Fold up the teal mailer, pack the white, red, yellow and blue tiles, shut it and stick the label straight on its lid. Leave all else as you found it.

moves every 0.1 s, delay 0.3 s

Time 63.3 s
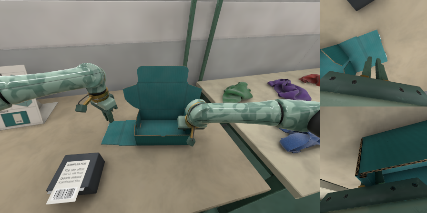C541 R533618343499591541400500499009e599548295 L440601342501600500411501546012e393537289 E500541

L482519500500477500500
L483525501500484500500
L488533501500492500500
L493536500
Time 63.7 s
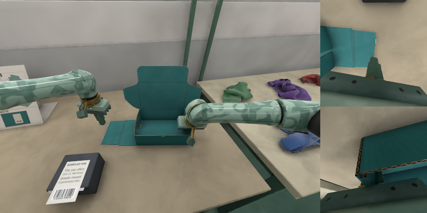C541 R533618343499591541400500499009e599548295 L431607342501600500400501506000e388539286 E500541

L497528500
L499516500
L500507500
R501505503
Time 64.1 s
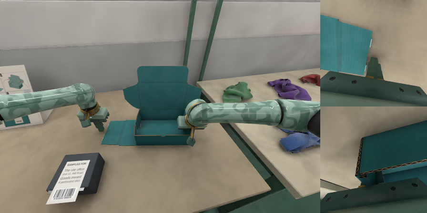C541 R533618343499591541400500499009e599548295 L427620342501600500400501499000e388545286 E500541

L500507500
hold
hold
L500505500
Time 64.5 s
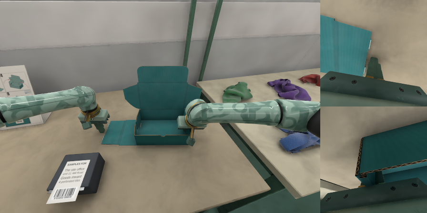C541 R533618343499591541400500499009e598549296 L427621342501600500400501499000e388546286 E500541

L501504500
L505504500
L509504500
L513504500
L514504499
hold
L505504499
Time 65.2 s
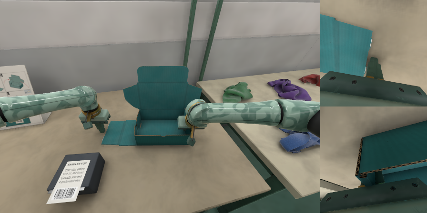C541 R533618343500591541400500499009e599549295 L429620342500600500400500499000e389545287 E500541

L505502499
L505499499
L506494499
L506489500
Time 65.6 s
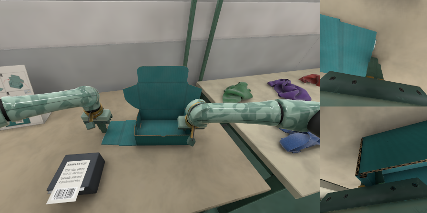C541 R533618343499591541400500499009e599548295 L430620342500600500400500499000e390545287 E500541

L507485500
L508482500
L512479499
L516478500
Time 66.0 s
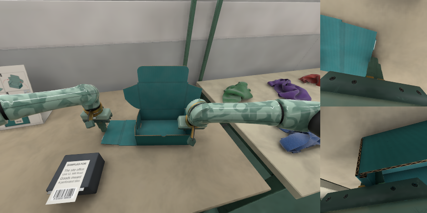C541 R533618343500591541400500499009e599548295 L431617342500600500400500499000e389544287 E500541

L521480499
L521482499e509487507
L509489499
L493498499
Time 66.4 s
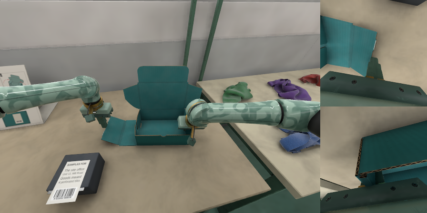C541 R533618343500591541400500499009e599548295 L436608342500600501400500499000e391539288 E500541

L479512500
L476525500
L484532500
L495532500
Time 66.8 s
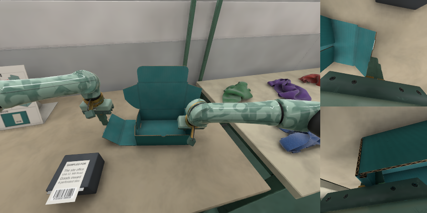C541 R533618343499591541400500498009e599548295 L434607342501600500400501499000e389538287 E500541

L503521500
L507507500
L509490500
L510479500
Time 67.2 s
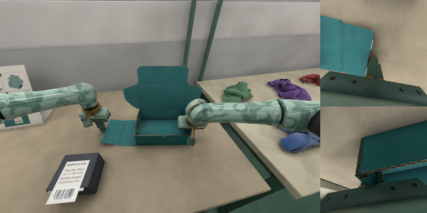C541 R533618343499591541400500498009e599548295 L430619342501600500400501499000e389544286 E500541

L513477500
L515480500
L518484500
L521486500
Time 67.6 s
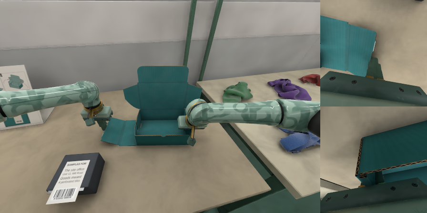C541 R533618343500591541400500499009e599548295 L434613342501600500400501499000e390541287 E500541

L520490500
L518493500499500500516
L514496500
L511495500500500500536
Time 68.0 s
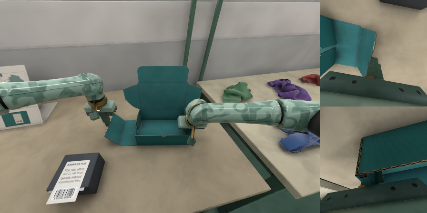C541 R533618343500591541400500499009e599548295 L441606342501600500400501499000e393538290 E500541

L507493500
L506490500500501499518
L507488500
L510486500500500500507
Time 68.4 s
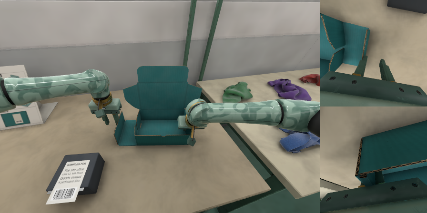C541 R533618343499591541400500499009e599548295 L445604342500600500400500499036e396536292 E500541

L516485500
R500504502502501500500 L521486500
L526488500
L530490501
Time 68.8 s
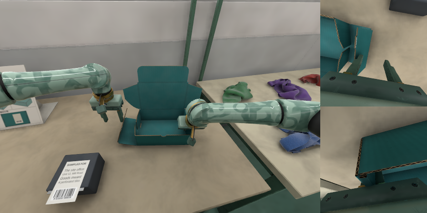C541 R533618343499591541400500498009e599548295 L450598342501600500400501499060e398533293 E500541

L531496501
L531501500
L529506500
L527509500
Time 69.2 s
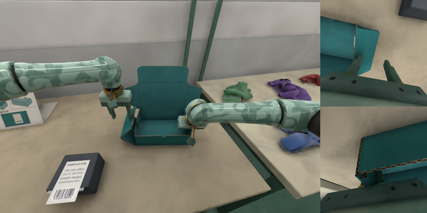C541 R533618343500591541400500498009e598548295 L461594342501600500400501499060e406530297 E500541

L523513500
L519517500
L516520500503500500500
L512522500506500500494
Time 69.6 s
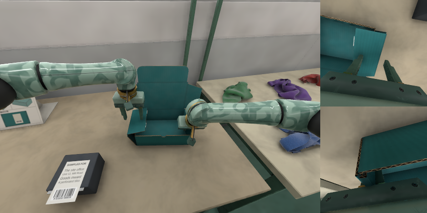C541 R533618343499591541400500498009e598548295 L473598342501600500400501499060e415532301 E500541

L505521500509501500500
L499519500511501500493e492505498
L496516500513500500500
L494514500514500500489
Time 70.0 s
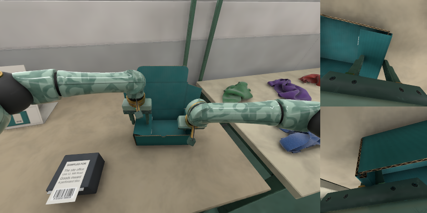C541 R533618343499591541400500498009e598548295 L478606342500600508400501499054e417536302 E500541

L493513500514500499500
L492512500514500499488
L492511500513500500500
L491511500511500501487
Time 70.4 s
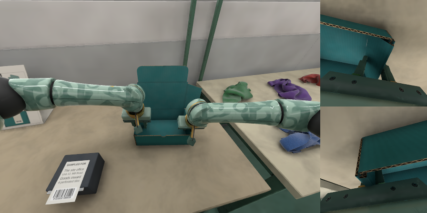C541 R533618343499591541400500498009e598548295 L476612342501596527400501499037e412538301 E500541

L493510502506500501500
L496509503
L497506503500500501486
hold
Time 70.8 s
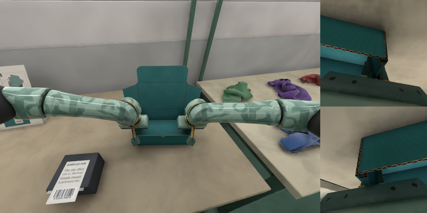C541 R533618343499591541400500498009e598548295 L474615342502591542400502500014e409541299 E500541

hold
L498503502
hold
L498504502
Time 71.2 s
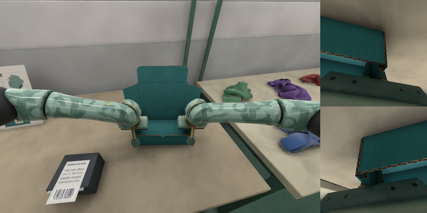C541 R533618343499591541400500499009e598548295 L474616343500591542400500499009e409541300 E500541

L498505502500501499508
L498509501
L497513501
L496517501
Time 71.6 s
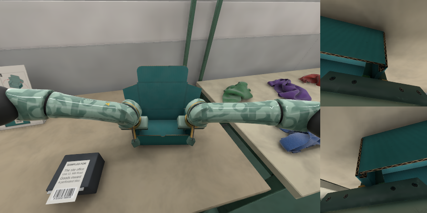C541 R533618343499591541400500499009e598548295 L473616343500591542400500499009e410541300 E500541

L496519501
L496519502
L495518502
hold
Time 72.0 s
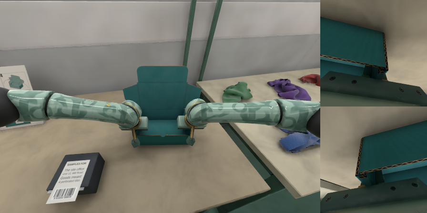C541 R533618344499591541400500499009e598549296 L473618343500591542400500499010e409542300 E500541

L495518502501501499510
L496517503502501499507
L495517503
hold
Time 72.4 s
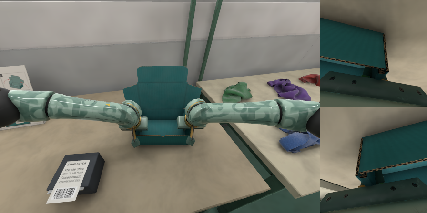C541 R532618344499591541400500499009e598549296 L473618343501592540400501499020e409542300 E500541

hold
hold
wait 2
L498511504
L500507504504500501483
